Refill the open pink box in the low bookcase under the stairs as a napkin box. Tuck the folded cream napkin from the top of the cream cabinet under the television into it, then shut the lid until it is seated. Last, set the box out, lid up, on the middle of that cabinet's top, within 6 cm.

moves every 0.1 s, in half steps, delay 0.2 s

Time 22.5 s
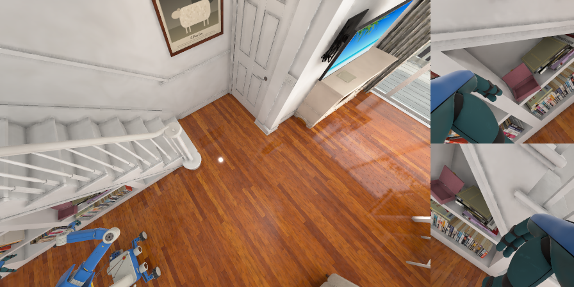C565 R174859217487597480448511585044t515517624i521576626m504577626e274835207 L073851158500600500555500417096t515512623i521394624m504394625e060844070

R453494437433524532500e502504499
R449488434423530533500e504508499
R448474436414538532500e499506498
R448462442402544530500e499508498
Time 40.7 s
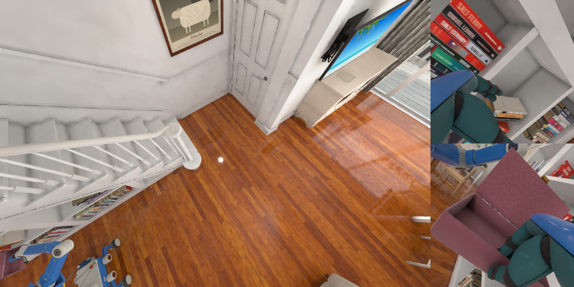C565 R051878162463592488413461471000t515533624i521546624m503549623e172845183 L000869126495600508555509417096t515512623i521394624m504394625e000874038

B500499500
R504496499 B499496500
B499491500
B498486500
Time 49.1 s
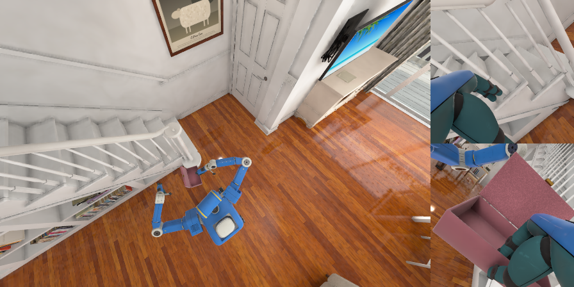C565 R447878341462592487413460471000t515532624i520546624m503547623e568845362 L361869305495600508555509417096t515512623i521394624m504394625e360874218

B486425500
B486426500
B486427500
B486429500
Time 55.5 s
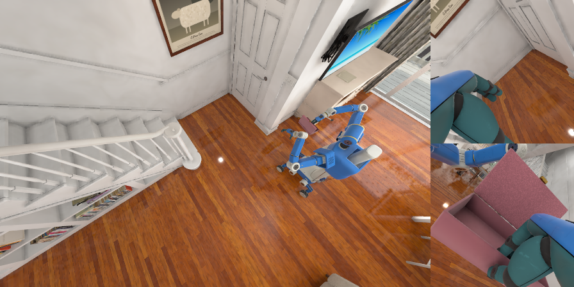C565 R776878484462592486414460469000t515533624i521546624m506549624e896845508 L691869446495600507557509418096t515512623i521394624m504394625e691874359

B490446501
Rm502489493 B491449500
B492453500
B492456500
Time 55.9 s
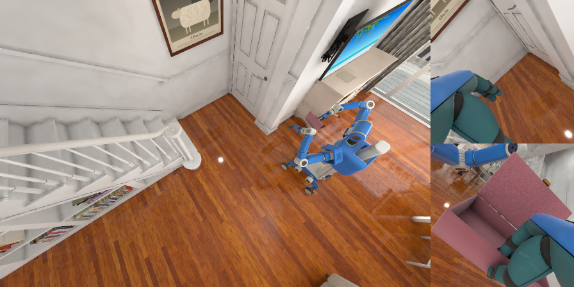C565 R799878495462592486414460469000t516533624i521547624m503548623e917845518 L714868457495600507557509418096t515512623i521394624m504394625e712874368

Rm501491494 B493460501
B494464501
Rt506530487m500493496 B494468500
Rm498497498 B495473500
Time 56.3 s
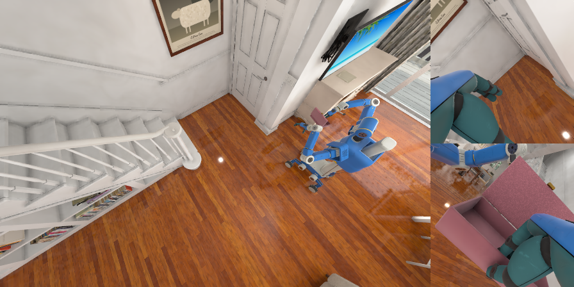C565 R814878502462592486414460469000t517532624i521547624m507547623e932845525 L729868464495600507557509418096t515512623i521394624m504394625e728874376

B496476500
Rm500493496 B497480500
B497485500
L499498496 B498490501
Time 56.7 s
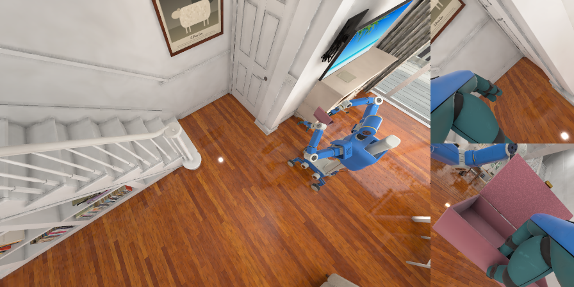C565 R822878506462592486414460469000t516533624i521547624m505549624e942845530 L737869467495600507557509418096t515512623i521394624m504394625e738874380

B499494500
hold
B500497500
B500493500
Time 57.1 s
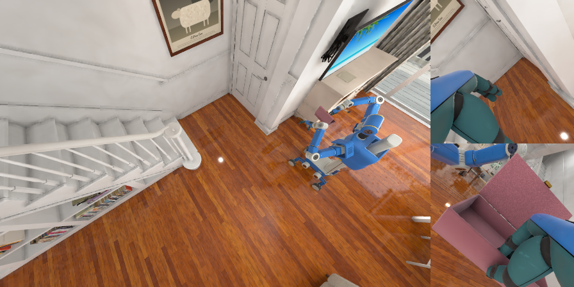C565 R825878507462592486414460469000t516533624i521547624m505548623e945845531 L740869469495600507557509418096t515512623i521394624m504394625e741874381

B500487500
B500482500
B500478500
B500474500
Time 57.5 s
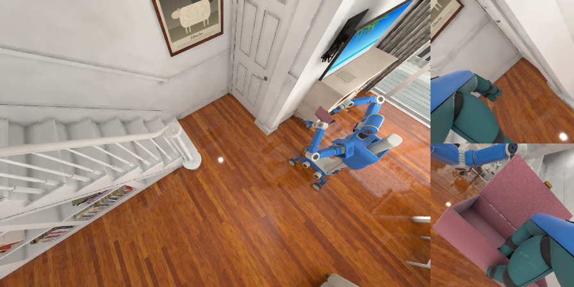C565 R828878509463592486414460469000t516533624i521547624m505548623e949845533 L743869471495600508557509418096t515512623i521394624m504394625e744874384

B500470500
B500465500
B500461500
B500457500
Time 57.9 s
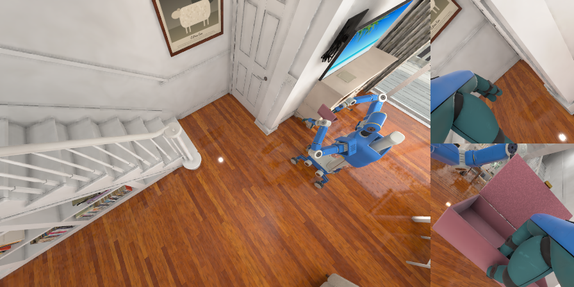C565 R840878517463592486414460469000t516533624i521547624m505548623e959845540 L755869479495600508557509418096t515512623i521394624m504394625e754874391

B500453500
B500449500
B500446500
B500443500
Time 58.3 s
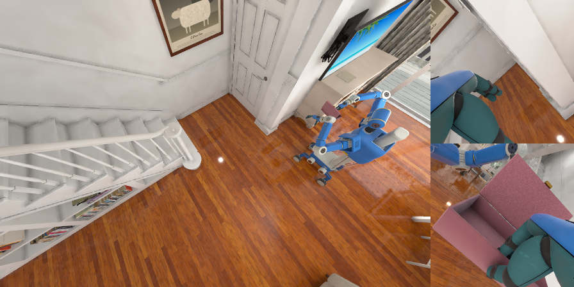C565 R856878529463592486414460469000t516533624i521547624m505548623e975845551 L771869491495600508557509418096t515512623i521394624m504394625e770874402

Rt505530487i498480489 B500439499
B500436499
B500434500
Ri498481490m500492495 B500432500
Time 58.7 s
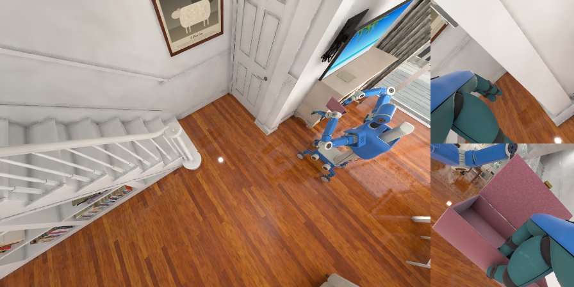C565 R875878542463592486414460469000t516533624i520547624m505548623e995845566 L790869504495600508557509418096t515512623i521394624m504394625e791874417

B500429500
B500427499
Rm501491494 B500426499
B500425500
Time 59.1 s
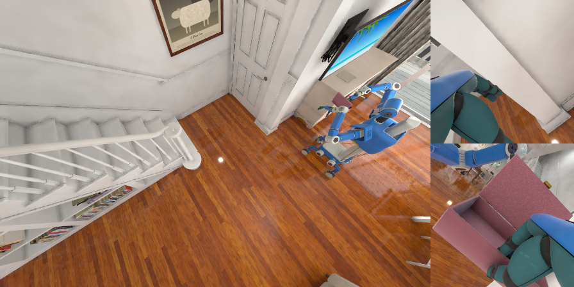C565 R899878559463592486414460469000t516533624i521547625m504548623e999845583 L814869521495600508557509418096t515512623i521394624m504394625e815874434

B500423500
B500421500
B500421499
B499422499
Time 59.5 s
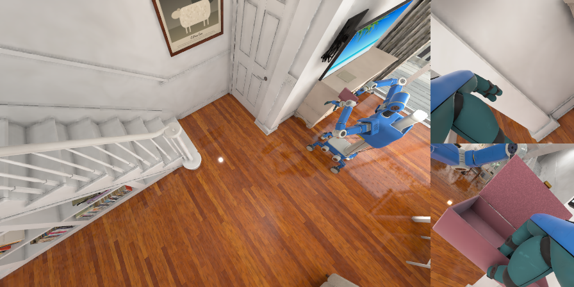C565 R929878579463592486414460469000t516533624i521547625m504548623e999845601 L844869541495600508557509418096t515512623i521394624m504394625e841874452

B499421500
B500421500
B501423499
B500423499
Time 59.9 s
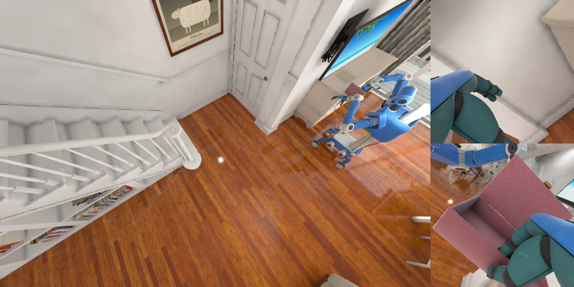C565 R953878596462592486414460469000t516533624i521547625m504548623e999845619 L868869558495600508557509418096t515512623i521394624m504394625e868874471

B500424500
B500426500
B500427500
B500429500
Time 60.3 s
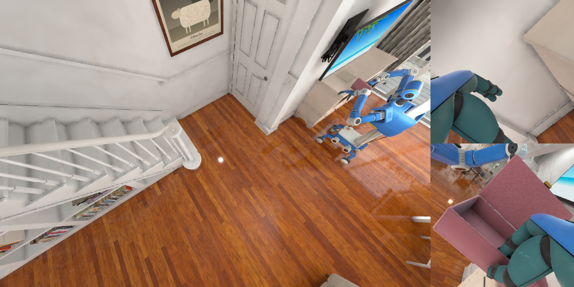C565 R979878614462592486414460470000t516533624i521547625m504548623e999845638 L894869577495600507557509418096t515512623i521394624m504394625e895874489

B500432499
B500433499
B500436500
B500439500
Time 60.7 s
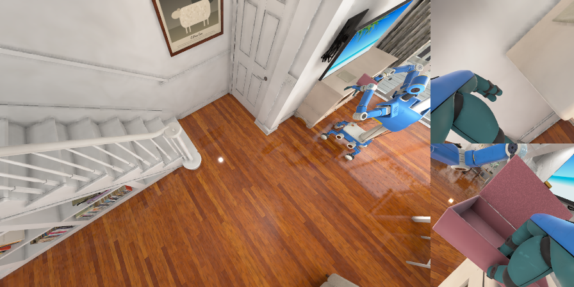C565 R999878633462592486413460470000t516533624i521547625m504548623e999845654 L921869595495600507556509418096t515512623i521394624m504394625e918874506

B500442500
B500446500
B500449500
B500453499
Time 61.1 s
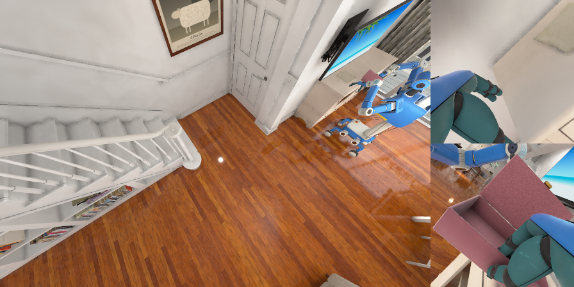C565 R999878645462592486414460470000t516533624i521547625m504548623e999845668 L939869607495600507556509418096t515512623i521394624m504394625e939874520

B500456499
B500460500
B500464500
B500469500
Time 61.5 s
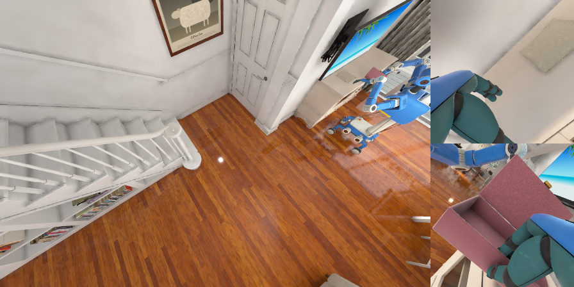C565 R999878657462592486413460470000t516533624i521547625m504548623e999845679 L956869619495600507556509418096t515512623i521394624m504394625e954874531

B500473500
B500477500
B500482500
Rt504529488 B500487500
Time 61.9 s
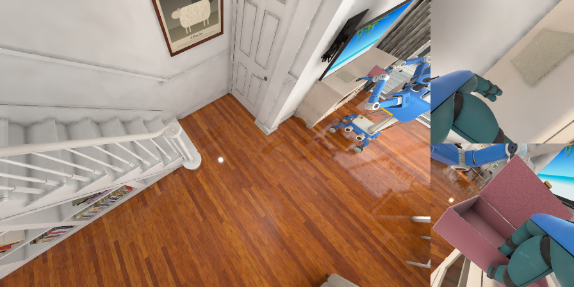C565 R999878663462592486413460470000t516533624i521547625m504548623e999845685 L964869625495600507556509418096t515512623i521394624m504394625e964874537

B500492500
B500496500
hold
hold
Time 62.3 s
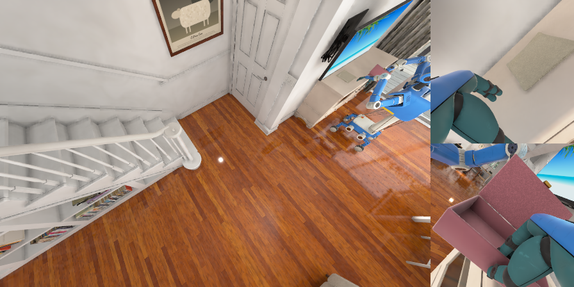C565 R999878665462592486413460470000t516533624i521547625m504548623e999845688 L967869627495600507556509418096t515512623i521394624m504394625e967874540

hold
hold
hold
R498496505500510500500
R492496514500522500500
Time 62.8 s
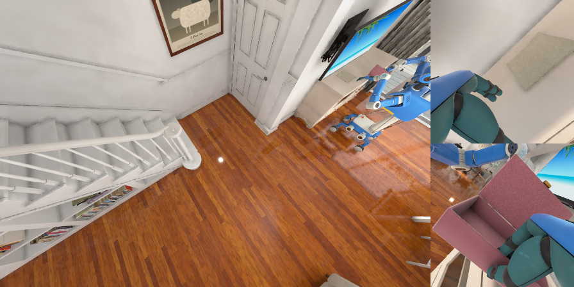C565 R999878665462592487413460470000t516533624i521547625m504548623e999845688 L967869627495600507556509418096t515512623i521394624m504394625e967874540

R485496518499532498500
R485496523497538499500
R483496523497540499500
R484496525499540498500
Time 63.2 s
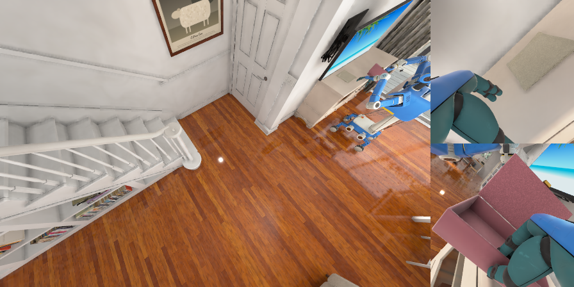C565 R999878668462592492409462484000t516533624i521547625m504548623e999840686 L967869627495600507556509418096t515512623i521394624m504394625e967874540

R483494523499540498500
R482494526499542498500
R482494526499544498500
R482494526499542498500e460480507
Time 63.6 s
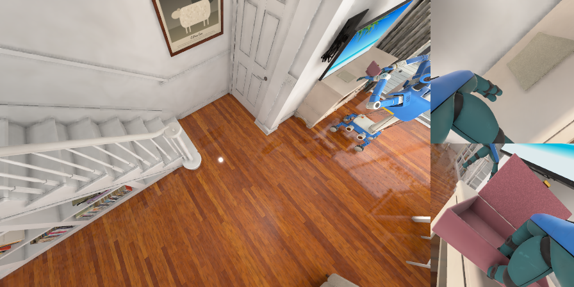C565 R999878673464593502407464510000t516533624i521547625m504548623e999835686 L967869627495600507556509418096t515512623i521394624m504394625e967874540

R482494526497542499500e453478505
R482494526499542498500
R482496526499542498500
R482496526499542498500
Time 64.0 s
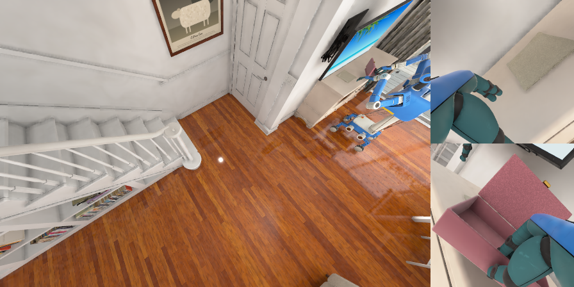C565 R999878680469594511415467540000t516533624i521547625m504548623e999831687 L967869627495600507556509418096t515512623i521394624m504394625e967874540

R480496527499540498500
R481496524501540497500
R481496524501542497500
R482498526501542497500e431480494
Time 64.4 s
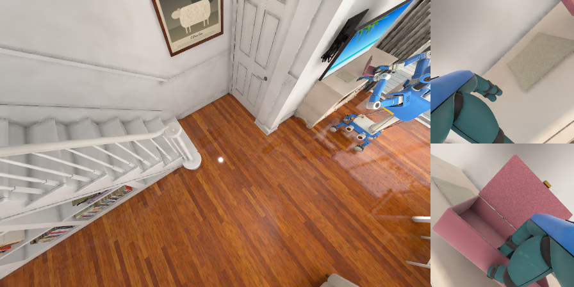C565 R999878685474595518426469560000t516533624i521547625m504548623e999828688 L967869627495600507556509418096t515512623i521394624m504394625e967874540

R482506526499538498500e433484493
R484516525499534498500
R485538523500522500500
R489556521
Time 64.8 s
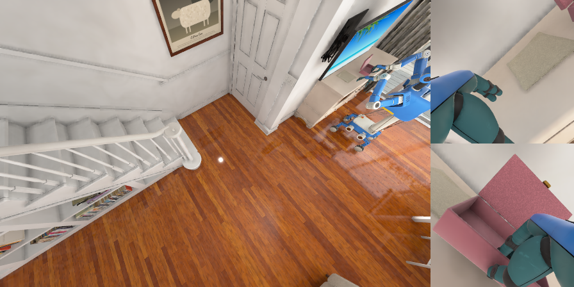C565 R999879691482596523445471578000t516533624i521547625m504548623e999825687 L967869627495600507556509418096t515512623i521394624m504394625e967874540

R494556517
R497540510
R501520502
hold
